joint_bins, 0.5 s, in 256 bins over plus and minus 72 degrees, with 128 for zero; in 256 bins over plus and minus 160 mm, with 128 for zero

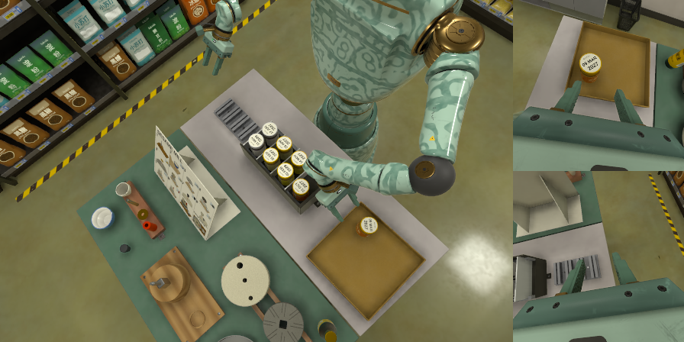R joints 34 86 -60 132 44 -58 -96, 410 -366 217, 64 1 -77, 1 -100 0, 50. L joints 87 39 -120 102 105 -119 23, 407 338 153, -3 64 -77, 100 3 -1, 61. Torso joints 430. Base. Camera 656 395 1173, -11 -33 -94, -76 64 -13

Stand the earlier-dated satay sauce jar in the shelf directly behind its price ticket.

128 128 128 128 128 128 128 115 124 144 128 123 124 136 126 142 128 128 128 128
